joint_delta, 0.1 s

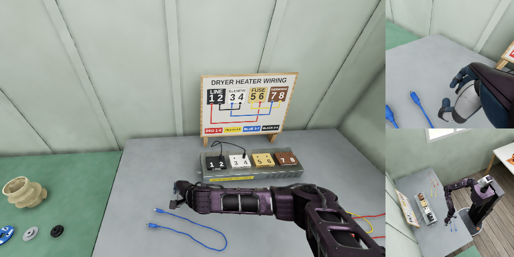R joints 51 30 -93 104 13 -51 96, 441 44 908, -6 39 -92, 99 14 0, 13, tips 14 22 91, 14 57 91, 5 37 62, -9 34 55, -18 33 50. Torso joints 809. Base. Head -3 42. Camera 134 -7 1536, 74 -4 -67, -5 -100 0

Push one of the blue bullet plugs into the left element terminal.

R428462538492408412591501t500499500i500500500m500500500r500500499l500500500 B500500500
